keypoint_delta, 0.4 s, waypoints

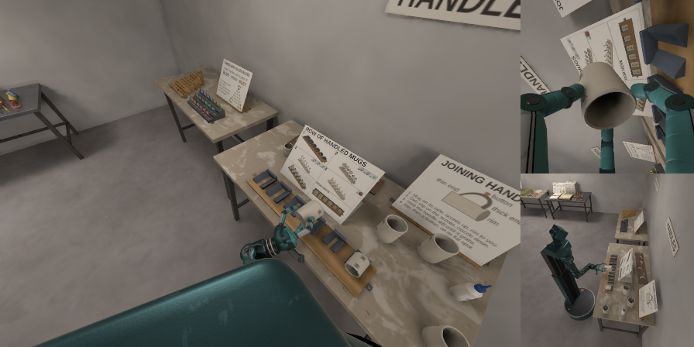R 168 660 356, 69 5 72, -58 63 51, 69, tips 0 -42 152, 37 22 152, -36 21 152. Base. Head 70 48. Camera 802, 0 74 67, 100 0 0

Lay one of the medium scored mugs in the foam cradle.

R500527499491509508508491494t500518495i480484494m522488493 B500500500 E500500
